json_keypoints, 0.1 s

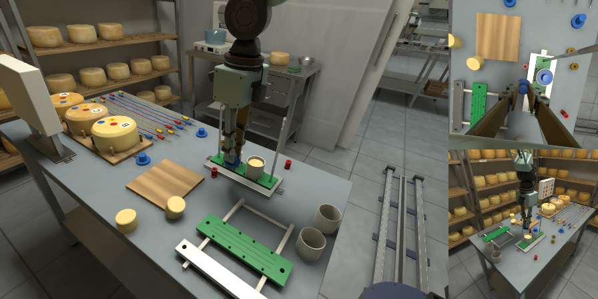R 796 254 127, 2 1 -100, 0 -100 -1, 25. Base. Camera 529 717 496, 45 -70 -56, -82 -57 6
{"arm": {"points": [793.9, 253.0, 246.8, 796.0, 276.1, 126.9, 796.2, 231.5, 126.6]}, "base": [0.0, 0.0, 0.000]}

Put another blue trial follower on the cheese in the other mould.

{"arm": {"points": [767.6, 212.9, 254.8, 767.4, 233.7, 134.8, 767.5, 192.8, 134.7]}, "base": [0.0, -0.1, 0.000]}
